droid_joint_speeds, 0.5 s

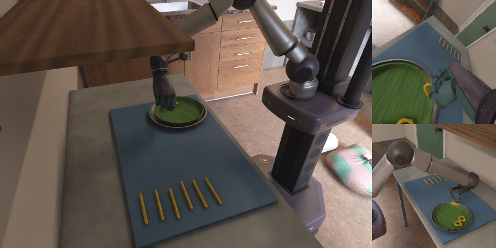R joints 36 46 13 74 27 75 -119, 549 -150 77, 1 0 -100, 15 99 0, 0, tips 17 36 106, 19 51 107, 7 43 69, -10 41 62, -22 40 56. Torso joints 553. Base. Camera 842 590 586, -36 -73 -59, -90 44 -1

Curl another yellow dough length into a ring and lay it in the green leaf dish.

[0.06, 0.14, -0.04, -0.23, -0.04, 0.13, -0.05, 1.00, 0.000, 0.000, 0.000, 0.000, 0.000, 0.000, 0.000, 0.000, 0.000, 0.000, 0.000, 0.000, 0.000, 0.000, 0.000, 0.000, 0.000, 0.000, 0.000]
